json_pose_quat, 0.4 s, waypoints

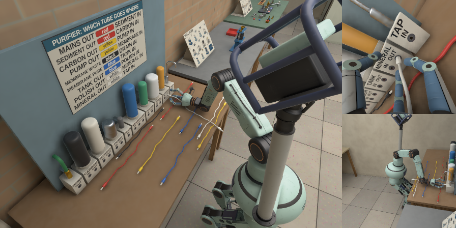R 623 -317 842, 99 2 -12, -12 -1 -99, 46, tips 0 -51 147, 18 11 146, -18 10 146. Base. Camera 30 704 1766, 37 -63 -68, -86 -51 0
{"arm": {"position": [0.623, -0.317, 0.842], "rotation": [0.472, -0.534, 0.524, -0.466], "gripper": 0.046, "thumb": [0.000, -0.051, 0.147], "index": [0.018, 0.011, 0.146], "middle": [-0.018, 0.010, 0.146]}, "base": [0.000, 0.000, 0.000]}

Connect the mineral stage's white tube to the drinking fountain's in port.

{"arm": {"position": [0.618, -0.317, 0.852], "rotation": [0.471, -0.533, 0.526, -0.466], "gripper": 0.047, "thumb": [0.000, -0.053, 0.147], "index": [0.018, 0.010, 0.147], "middle": [-0.018, 0.011, 0.147]}}
